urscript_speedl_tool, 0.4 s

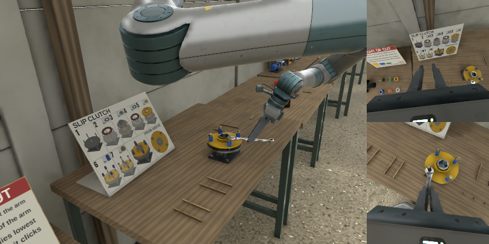R 249 506 1000, -45 88 14, 29 0 96, 13. L -111 161 819, -39 88 28, 58 0 82, 28. Base. Camera 628, -2 39 92, 100 5 0

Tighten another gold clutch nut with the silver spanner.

speedl(in_tool([0.021, -0.008, 0.013, 0.00, 0.00, 0.00]), a=5) # right
rq_move(255) # right
speedl(in_tool([0.000, 0.000, 0.000, 0.00, 0.00, 0.00]), a=5) # left
rq_move(200) # left
set_base([0.000, 0.000, 0.000])
